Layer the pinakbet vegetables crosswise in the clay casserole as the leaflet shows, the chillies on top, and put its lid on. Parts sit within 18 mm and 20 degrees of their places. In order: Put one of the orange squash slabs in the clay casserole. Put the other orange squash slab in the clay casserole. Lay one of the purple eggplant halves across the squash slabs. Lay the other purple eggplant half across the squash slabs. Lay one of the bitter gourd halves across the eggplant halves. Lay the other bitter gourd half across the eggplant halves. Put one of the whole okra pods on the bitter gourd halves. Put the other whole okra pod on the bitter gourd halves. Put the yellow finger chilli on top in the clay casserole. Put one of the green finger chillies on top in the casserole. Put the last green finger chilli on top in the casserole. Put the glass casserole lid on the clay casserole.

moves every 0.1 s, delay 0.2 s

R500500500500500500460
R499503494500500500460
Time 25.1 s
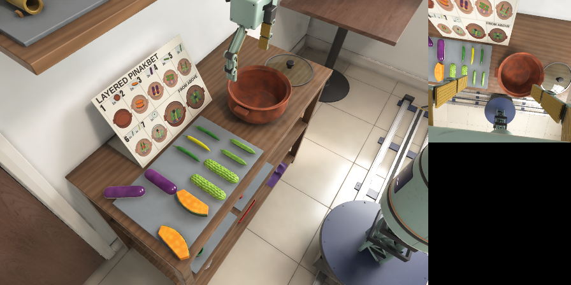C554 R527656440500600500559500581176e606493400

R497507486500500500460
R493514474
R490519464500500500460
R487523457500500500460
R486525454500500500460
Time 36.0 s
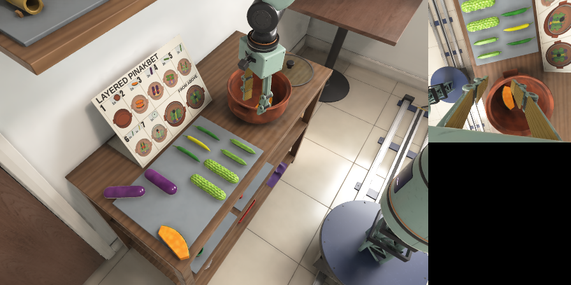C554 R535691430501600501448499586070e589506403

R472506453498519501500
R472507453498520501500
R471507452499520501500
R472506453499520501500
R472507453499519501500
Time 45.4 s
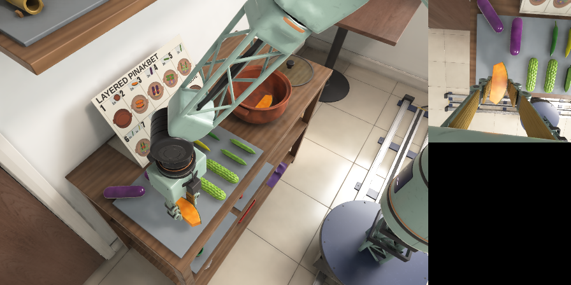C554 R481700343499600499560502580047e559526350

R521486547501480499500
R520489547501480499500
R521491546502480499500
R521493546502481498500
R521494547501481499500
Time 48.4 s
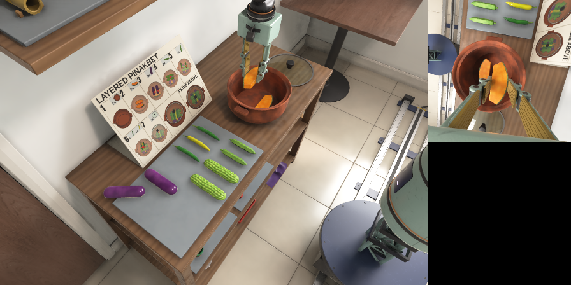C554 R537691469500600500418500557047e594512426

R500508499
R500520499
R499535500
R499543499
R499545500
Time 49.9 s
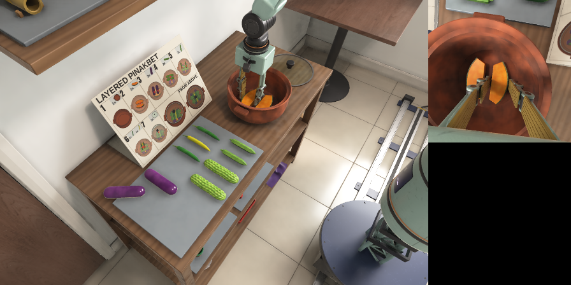C554 R537722469500600500418500557052e580532437

hold
hold
R500490500
R500478499
R498462496
R495454492500501500500
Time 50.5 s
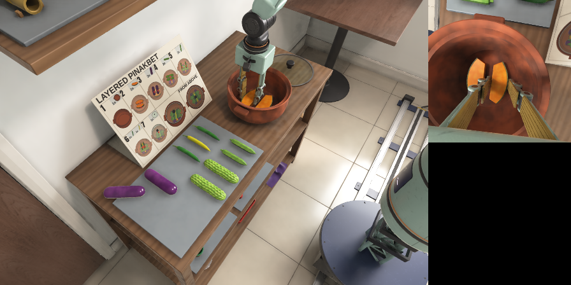C554 R537719469500600500418500557052e580531436

R491449486500503499500
R487451479500505499510
R480461469499506499500
R476471461499508499500
R471485455499510499500
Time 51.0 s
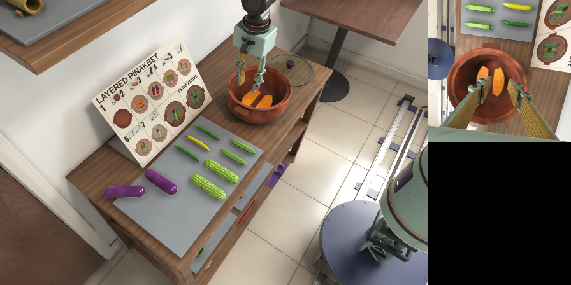C554 R532696462499600501421499561053e589516425

R468495453499511499500
R465502454499511500500
R463504456499511500500
R462505458499511501500
R459506460498511501500
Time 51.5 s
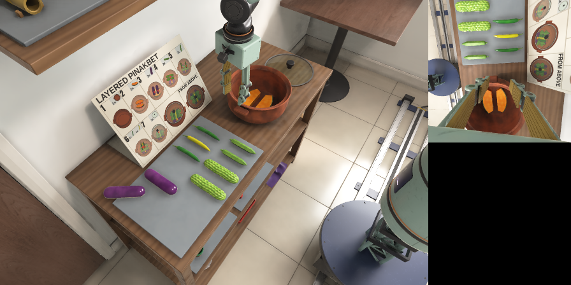C554 R517690439501600501433499575062e583512408

R458508460498511501500
R457507461499511501500
R456508463499511501500
R456508464499511502500
R455509465499511502500
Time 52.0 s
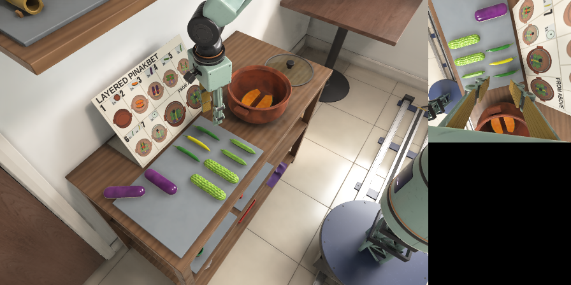C554 R494693417502600501451500587062e568521394

R455509465499511502500
R454510465499512502500
R454510466499511502500
R454509466500511502500
R454510467500511502500
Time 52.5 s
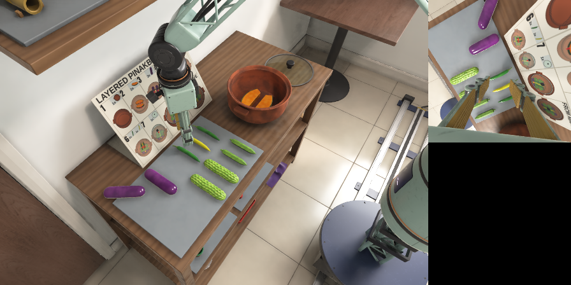C554 R470698399502600500470500596062e555534383

R454510466500511502500
R454511467499511502500
R454512467499510502500
R454513467499508503500
R454514467500506503500
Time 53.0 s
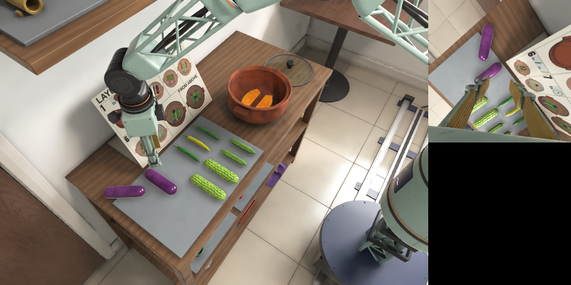C554 R449702383502600500488500599062e545547374

R456515468500504503500
R461516472
R468516478499501502500
R478514485
R487512492
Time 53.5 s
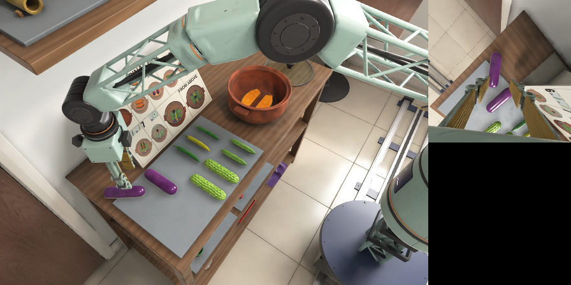C554 R428709367502600501497499600062e533570364

hold
hold
R500501501
hold
R499500500500500501500
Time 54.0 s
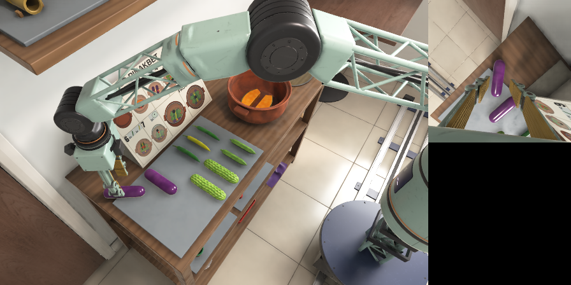C554 R424712364501600500497500600062e530578362

hold
hold
R500508499
R501516497500501500500
R500522497
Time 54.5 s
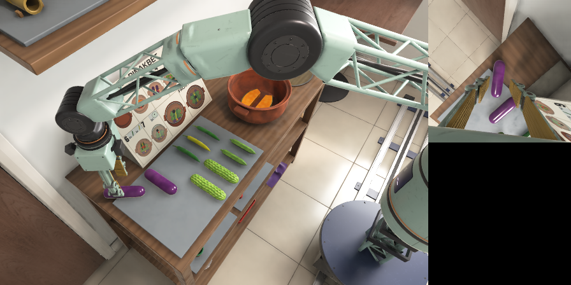C554 R423713364500600500497500600062e530578362

R500521498
R500515499
R500509500500500500465
R500504500
hold
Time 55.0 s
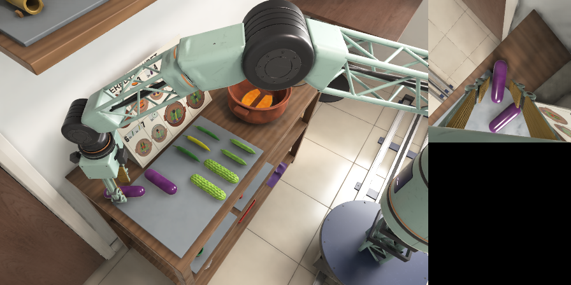C554 R423722363500600500498500600062e528583362

hold
hold
hold
hold
R500500500
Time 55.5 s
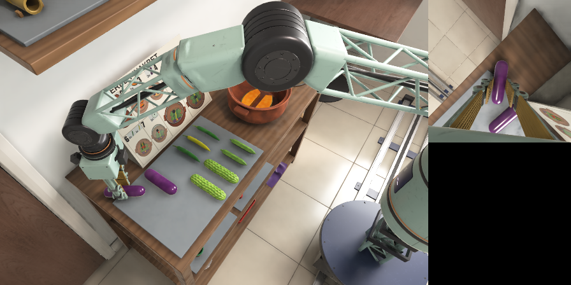C554 R423723363500600500498500600035e528584362

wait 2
R501489501
R505477502
R514463507500501500500
R524459513500502500500
R534460519500503499500
R542465522500504498500
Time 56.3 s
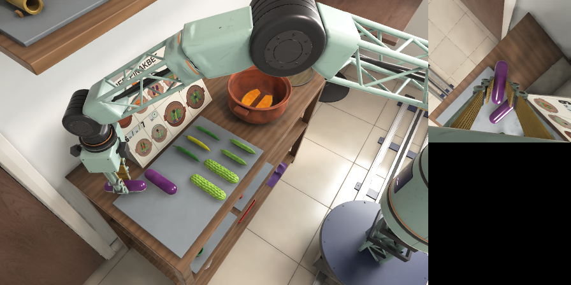C554 R427713365499600500499500600035e531575362

R546473525500506498500
R549477526500508497500
R550481528500509497500
R550485529500508497500
R549488531500508497500
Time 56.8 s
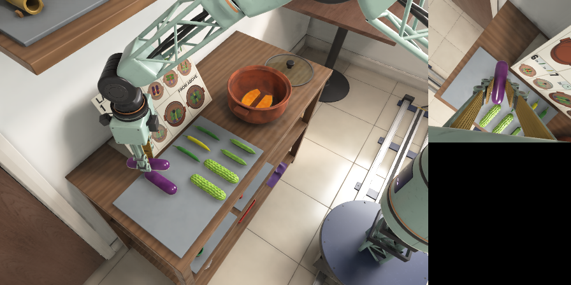C554 R449697377497600500509500600035e545546369

R548490534500509497500
R547493536500509497500
R546494537500508497500
R545496539500508497500
R545497539500509497500
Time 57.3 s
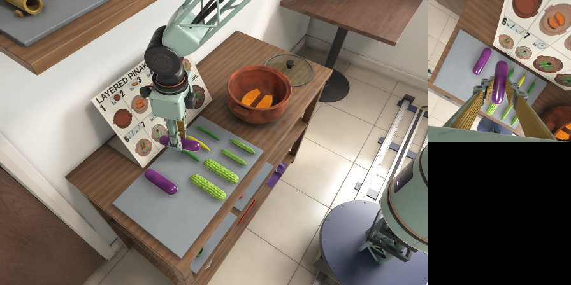C554 R476692395498600500525501597035e562525381

R544497540500509498500
R544498541501509498500
R543499542501508498500
R543500542501508498500
R542500542501508498500
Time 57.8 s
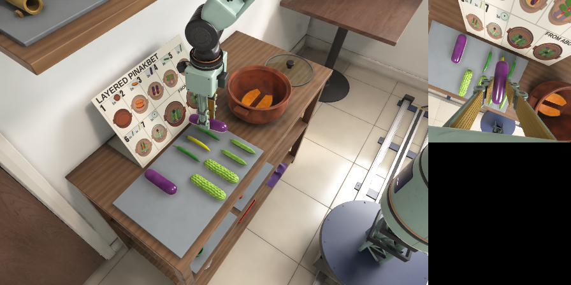C554 R497690414498600499539501592035e571517391

R542500542501509498500
R542502543501509498500
R542501543501508498500
R541501543501506499500
R540502542501504499500
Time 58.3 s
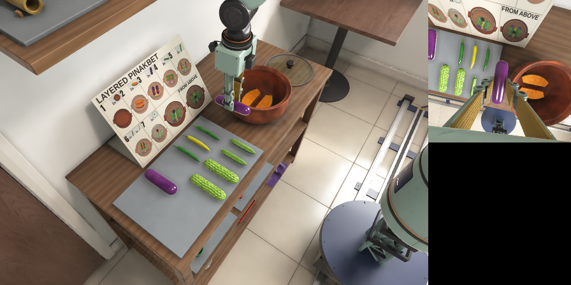C554 R521691437499600499553501585035e584511407

R536503539501503498500
R531502534501502498500
R522501524
R514501515
R506501507
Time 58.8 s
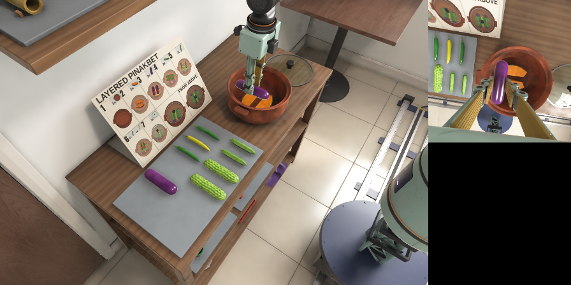C554 R538691455499600499557501582035e594509419

hold
hold
hold
hold
R499507500
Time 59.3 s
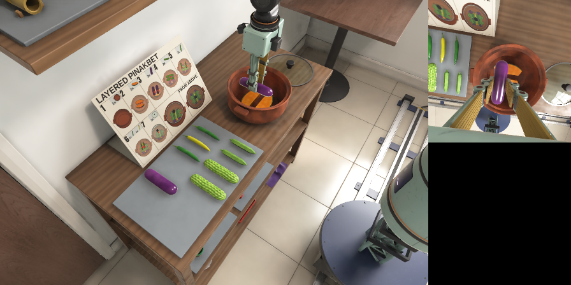C554 R539692457500600500557500582035e594509420

R499517501
R499529501
R499536501
R499537500
R499534500
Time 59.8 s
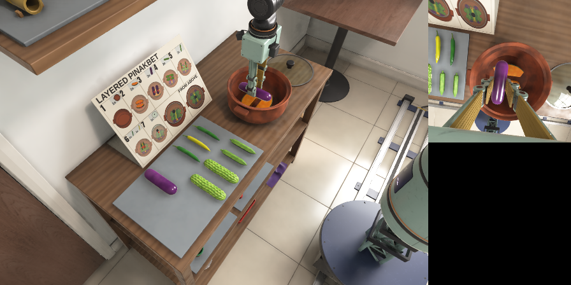C554 R539700457501600500557500582035e590513422

R500528500
R500522500
R501515500
R500508500500500501510
R500503500500500500507
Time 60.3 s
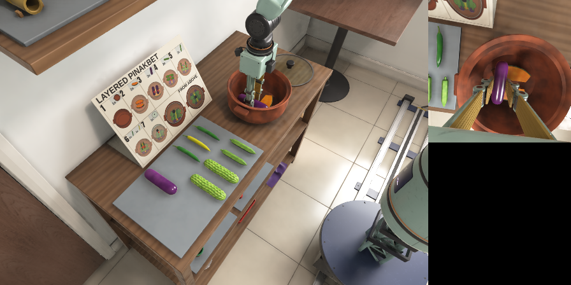C554 R539715457500600500557500582035e582524428

R500502500500500500500
hold
hold
hold
R500490500
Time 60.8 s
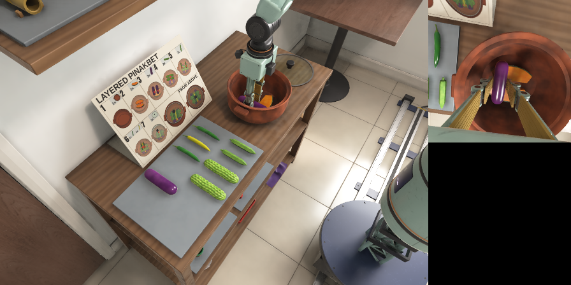C554 R539717457500600500557500582043e581526429

R499478499
R497463497
R493454493
R486452487
R479456479500500499519
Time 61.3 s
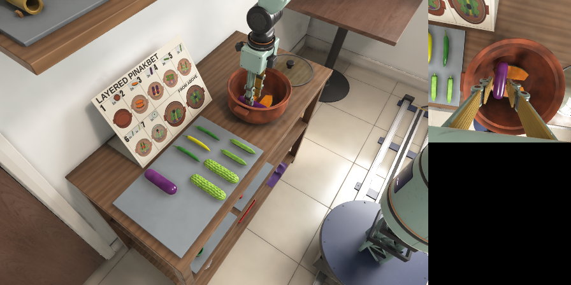C554 R538706456500600500557500582043e585520426

R469470471499500499500
R463483464
R460496461
R459503460499501500500
R459506461
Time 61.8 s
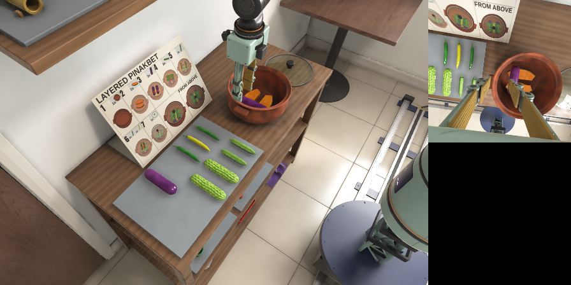C554 R522690441500600501557499582062e585511409

R459508460
R459508459499500501500
R460510460
R460510461
R460511461499501502500
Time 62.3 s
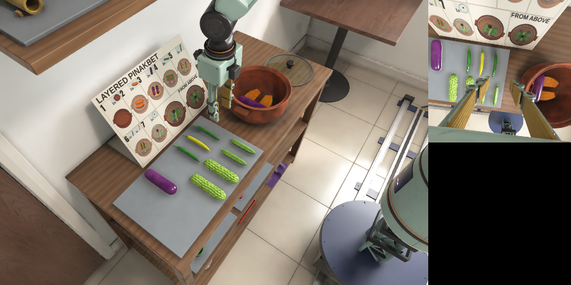C554 R501693421502600501558499581062e572518397

R459511461
R460512461
R460512461
R460513461
R460514462
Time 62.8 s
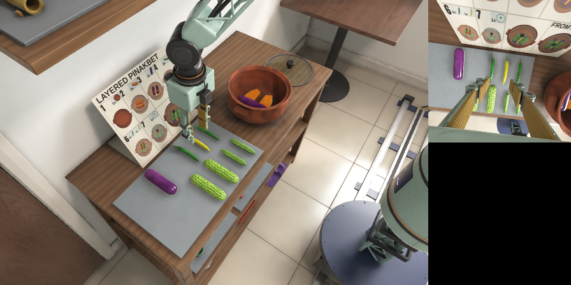C554 R481699401501600500559499581062e559529385

R461514461499501502500
R460515461
R462517463
R467518468
R474518474
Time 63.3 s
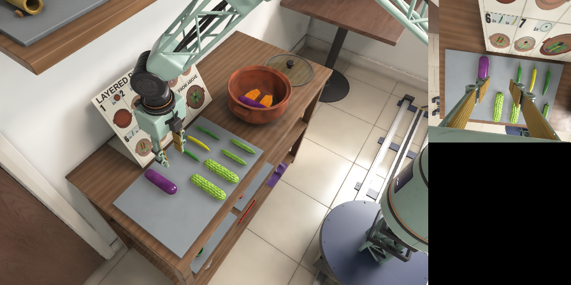C554 R461706382502600500560499580062e547543373

R483515484
R491512492
R497506497
hold
R500500500500500501500
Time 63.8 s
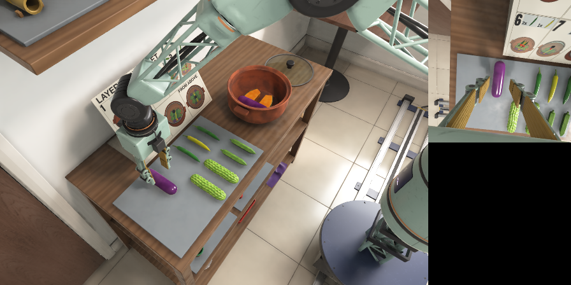C554 R453712374501600500560499580062e542551368

R500500501
hold
hold
R500508499
R500516497
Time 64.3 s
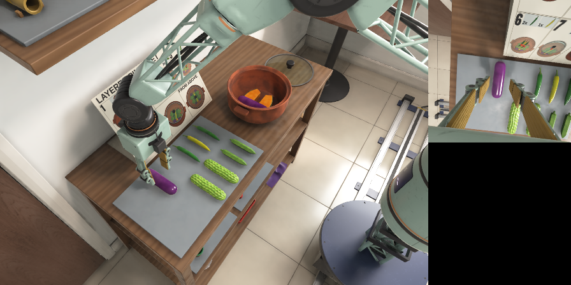C554 R453712374500600500560500580062e542551368

R500522497
R500520498
R500514500
R500510500
hold
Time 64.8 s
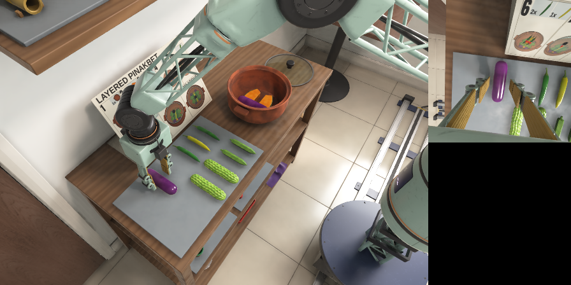C554 R453721373500600500560500580062e539556368

hold
hold
R501500500500500500466
R500501500
R500501500
hold
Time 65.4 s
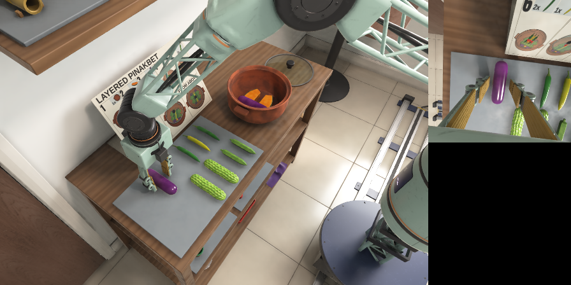C554 R453722373500600500560500580062e539557368

hold
hold
hold
hold
hold
